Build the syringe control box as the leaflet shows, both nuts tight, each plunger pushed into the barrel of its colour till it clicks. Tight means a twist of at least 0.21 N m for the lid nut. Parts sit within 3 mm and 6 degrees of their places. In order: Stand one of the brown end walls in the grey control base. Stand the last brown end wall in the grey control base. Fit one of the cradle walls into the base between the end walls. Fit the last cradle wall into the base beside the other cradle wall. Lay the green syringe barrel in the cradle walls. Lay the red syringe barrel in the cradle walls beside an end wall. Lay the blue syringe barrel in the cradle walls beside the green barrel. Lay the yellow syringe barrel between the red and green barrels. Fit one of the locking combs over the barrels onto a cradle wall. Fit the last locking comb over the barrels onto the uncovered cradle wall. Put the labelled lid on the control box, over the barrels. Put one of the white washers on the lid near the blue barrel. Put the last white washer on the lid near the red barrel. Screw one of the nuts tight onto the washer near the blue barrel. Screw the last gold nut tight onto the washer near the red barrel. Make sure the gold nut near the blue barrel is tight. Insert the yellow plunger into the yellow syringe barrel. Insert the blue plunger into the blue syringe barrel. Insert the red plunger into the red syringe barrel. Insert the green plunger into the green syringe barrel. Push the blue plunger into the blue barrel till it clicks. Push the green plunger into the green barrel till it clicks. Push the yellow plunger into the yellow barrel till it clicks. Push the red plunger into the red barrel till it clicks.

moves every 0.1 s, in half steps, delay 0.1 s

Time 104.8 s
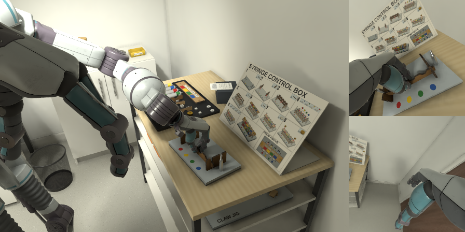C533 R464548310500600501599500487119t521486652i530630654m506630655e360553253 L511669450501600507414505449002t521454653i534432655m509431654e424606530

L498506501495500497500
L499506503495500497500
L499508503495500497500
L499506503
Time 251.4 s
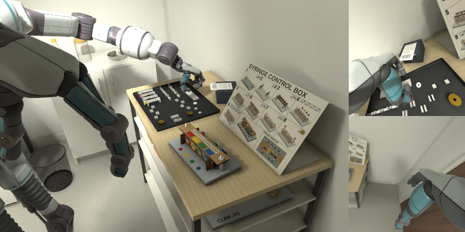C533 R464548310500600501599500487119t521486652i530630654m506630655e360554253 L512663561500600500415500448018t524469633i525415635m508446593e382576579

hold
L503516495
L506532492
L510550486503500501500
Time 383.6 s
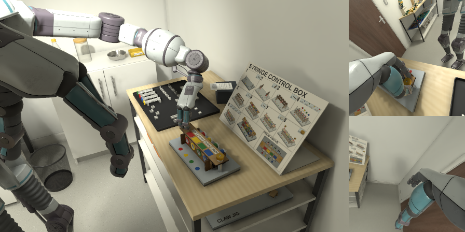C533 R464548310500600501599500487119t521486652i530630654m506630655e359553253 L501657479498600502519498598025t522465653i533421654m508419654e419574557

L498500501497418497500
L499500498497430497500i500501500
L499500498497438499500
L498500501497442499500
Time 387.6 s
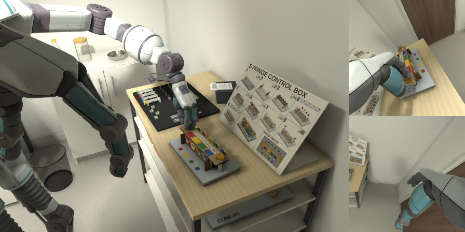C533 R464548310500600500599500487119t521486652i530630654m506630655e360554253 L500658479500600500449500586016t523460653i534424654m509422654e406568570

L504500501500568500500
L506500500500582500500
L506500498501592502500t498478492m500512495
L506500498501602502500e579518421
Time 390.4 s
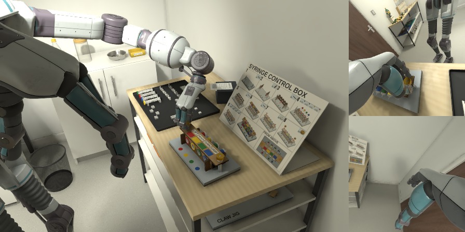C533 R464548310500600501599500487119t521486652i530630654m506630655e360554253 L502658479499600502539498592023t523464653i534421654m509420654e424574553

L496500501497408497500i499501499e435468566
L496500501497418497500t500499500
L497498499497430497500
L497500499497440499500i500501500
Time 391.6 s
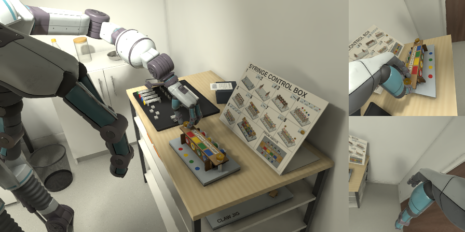C533 R464548310500600501599500487119t521486652i530630654m506630655e360554253 L501657479498600499410499543022t522463652i534421654m509420654e400574571

L502500499502418499500
L501500497504404499500
L501500497504392499500t500499501e546568436
L501500497504388499500e560564421
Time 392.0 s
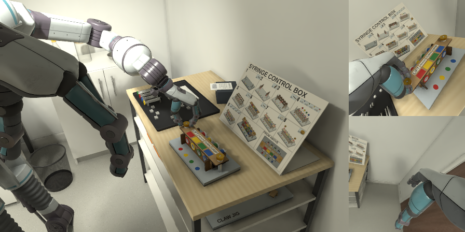C533 R464548310500600500599500487119t521486652i530630654m506630655e360553253 L501657479499600498401498485023t522464652i534421654m509420654e403584566

L501500497504408501500e558546426
L501500497504450501500
L500500500504484501500t501499499
L499500503
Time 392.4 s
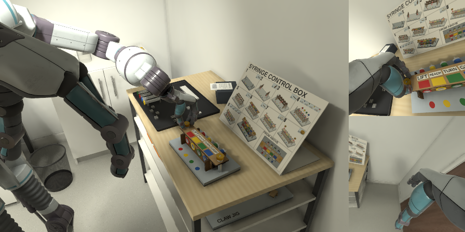C533 R464548310500600500599500487119t521486652i530630654m506630655e360553253 L501657479501600498428499430023t522464653i534421654m509420654e412593553

hold
hold
L500502500502502499500t498502500i500498501
L500502500500506500500i500502501m500504501
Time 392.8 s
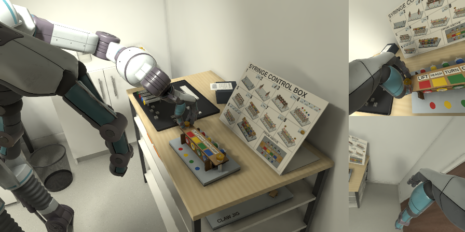C533 R464548310500600500599500487119t521486652i530630654m506630655e360553253 L501657479501600499429500430023t523464653i534421654m509420654e412594553

L500500500500512500500
L498500501500522500500t500501501i500505500m500505500
L498500501500554500500t500495499i500501499m500502498
L498502501500590500500t501486497i499504498m500505497e457442567
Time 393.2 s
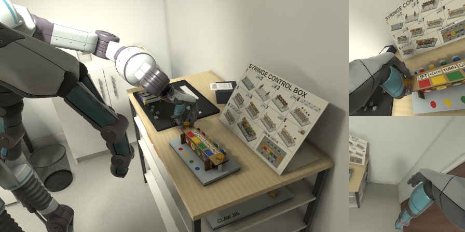C533 R464548310500600501599500487119t521486652i530630654m506630655e360553253 L501657479501600499423500436023t521466653i534423655m509423655e411593555

L496500501498604501500t502477493i498509496m499509495
L497498503497604499500t503472490i498513495m499513494
L499498503496592499500t502474491i498514495
L501498502496578499500m500514494e482450529
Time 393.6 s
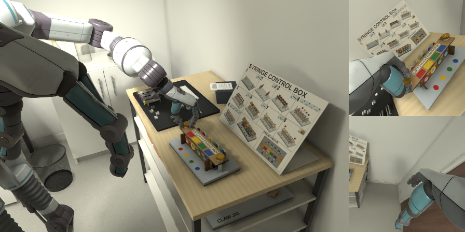C533 R464548310500600501599500487119t521486652i530630654m506630655e360554253 L501658479499600501400499499016t523460652i533424654m508424653e403581567

L500498500496570499500t501475491
L500498500497566499500e506460511
L500498500498560501500m499513495e516456505
L500498500498556501500e525454498
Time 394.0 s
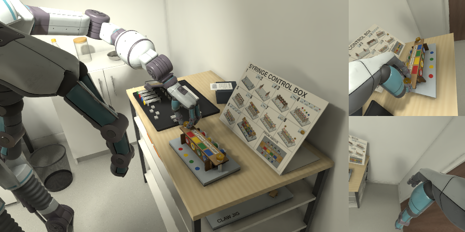C533 R464548310500600501599500487119t521486652i530630654m506630655e360553253 L501658479500600501414499550016t523460652i534424653m509424653e401572571

L500498500498554501500
L501498502498554501500t500476492i498513496
L503498501499556503500
L502498499501558502500e529510480
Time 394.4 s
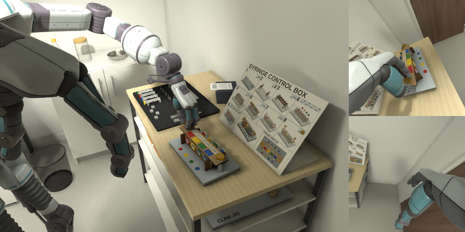C533 R464549310500600500599500487119t521486652i530630654m506630655e359553253 L501658480500600500440500580015t523460652i534424654m508425654e405566570

L502498499500560500500t499478492i497512496m500511495
L502498499500568500500t499479492i497511496
L503498501501582502500t499480493i498510497m500510496
L503500501501594502500e565522436
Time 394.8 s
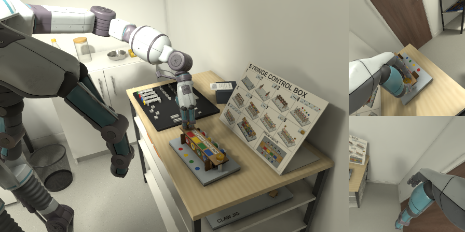C533 R464548310500600500599500487119t521486652i530630654m506630655e360554253 L501658480500600500481500598016t523461652i534425654m509425654e411570565

L502500499503602501500t498481494
L502500499503608501500
L504500499504612501500t498482494e583506407
L504500499504614501500i498509497m499510496
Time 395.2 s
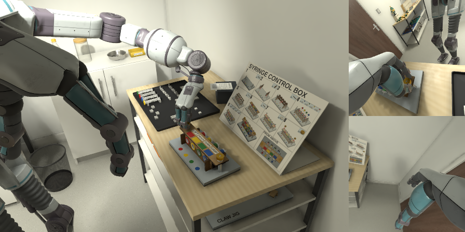C533 R464548310500600500599500487119t521486652i530630654m506630655e360553253 L501658479501600499551501586016t522461652i534425654m509424654e425574551

L504500499506614500500e571490414
L501500497506612500500
L501500497506612500500e547482438
L501500497506600500500
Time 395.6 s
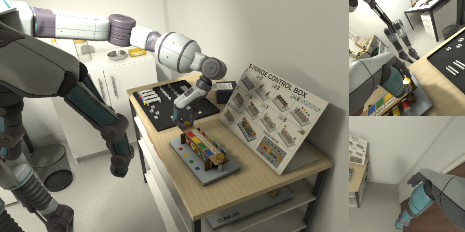C533 R464549310500600500599500487119t521486652i530630654m506630655e360554253 L501658479501600498598499522016t522461652i534425654m508425654e438573535

L500498500506560500500
L500500500
hold
hold
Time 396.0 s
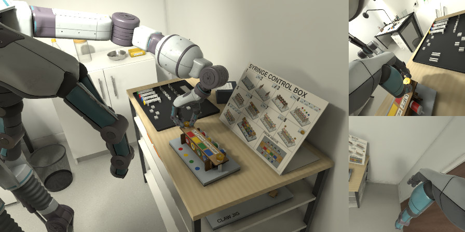C533 R464549310500600501599500487119t521486652i530630654m506630655e360554253 L502658479500600500597500476015t522461652i534425654m508425654e442571530

L500500500502498499500t499488496i498507498m500506497
L503500501500494500500t500497499i500502499m500502499
L503500501500490500500t500501500i500499500m500499500
L503500501500480500500
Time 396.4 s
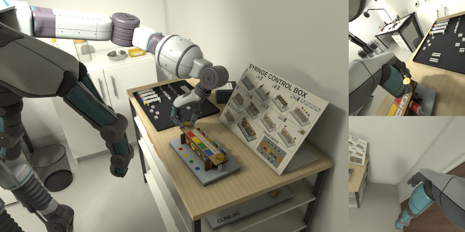C533 R464548310500600501599500487119t521486652i530630654m506630655e360554253 L502658479500600501598500478016t522461652i534424654m508424654e442571529

L501500502500448500500t500501500i500499500e489506516
L501500502500416500500t500501500i500499500m500499500
L501498502500400500500t500502500i500498500m500498500
L501500502498396501500e454510564
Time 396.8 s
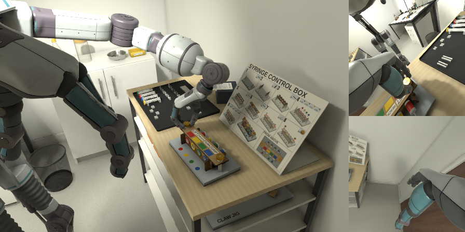C533 R464548310500600501599500487119t521486652i530630654m506630655e360554253 L502658479500600501599500513021t522463652i535421654m508422655e440572533

L499498503497394499500
L499498503497394499500t500499500
L499498503496394499500e425496586
L498498501496396499500
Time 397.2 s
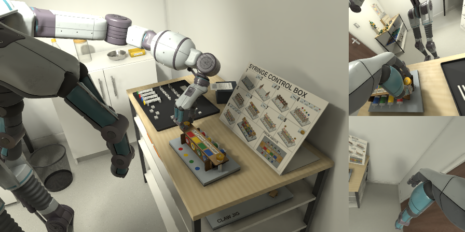C533 R464548310500600501599500487119t521486652i530630654m506630655e360554253 L502658479499600503563498578023t522464652i535420654m508421654e429574547

L496498501497398497500
L496500499497400497500e425474573
L498498501495412497500e443462559
L497496499495428497500
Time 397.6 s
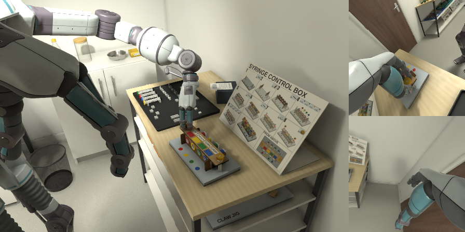C533 R464549310500600501599500487119t521486652i530630654m506630655e360554253 L501658480498600502494498600023t522463652i535420654m508421654e415571562

L497502499497436499500
L497502497499438498500
L497500499499442496500
L497498497499446496500e473506515
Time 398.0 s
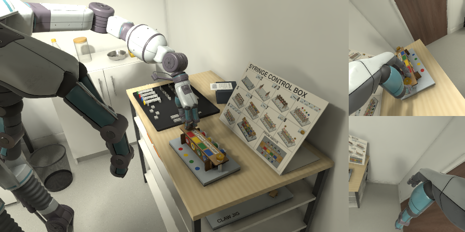C533 R464548310500600501599500487119t521486652i530630654m506630655e360554253 L501658480498600501446498584023t521463652i535420654m508421654e408565569

L497498497499446498500e470530510
L497500497499442498500e470548504
L499502498499438498500e473556501
L499500498499436498500
